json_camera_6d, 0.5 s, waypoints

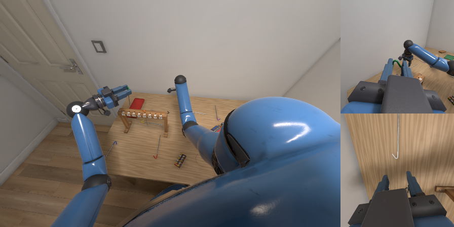R 98 -89 909, 15 52 84, 0 85 -53, 50. L -222 -121 584, 73 -48 49, 65 71 -28, 26. Base. Head -33 50. Camera 1538, 0 -64 -77
{"right": {"position": [0.098, -0.089, 0.909], "rotation": [0.988, -0.082, -0.130, 0.001, 0.848, -0.530], "gripper": 0.050}, "left": {"position": [-0.222, -0.121, 0.584], "rotation": [0.215, -0.518, -0.828, 0.649, 0.709, -0.275], "gripper": 0.026}, "base": [0.000, 0.000, 0.000], "head": [-0.575, 0.871]}

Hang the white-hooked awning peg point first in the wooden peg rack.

{"right": {"position": [0.153, -0.074, 0.959], "rotation": [0.980, 0.155, -0.127, -0.200, 0.755, -0.624], "gripper": 0.050}, "left": {"position": [-0.197, -0.112, 0.589], "rotation": [0.012, -0.641, -0.767, 0.667, 0.577, -0.471], "gripper": 0.000}, "base": [0.000, 0.000, 0.000], "head": [-0.575, 0.871]}
